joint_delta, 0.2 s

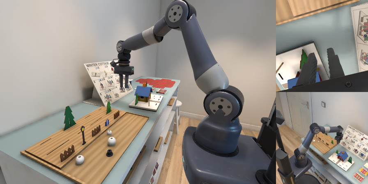R joints 25 39 67 0 74 71, 536 -219 145, 1 -1 -100, 99 -10 1, 22. Torso joints 490. Base. Camera 244 523 356, 25 -92 -30, -96 -27 3

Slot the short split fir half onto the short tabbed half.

R445505512504484562500 B500500500
